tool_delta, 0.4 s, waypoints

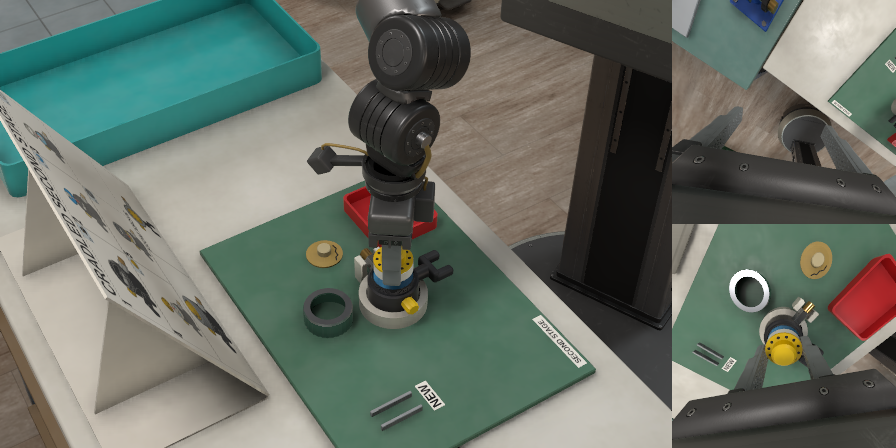R 38 934 884, 0 100 0, 12 0 99, 46. L 385 785 679, 0 100 0, -80 0 59, 110. Camera 1024, -2 70 71, 100 3 0

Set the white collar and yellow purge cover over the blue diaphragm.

R500500505500500500490 L500501500500500500500
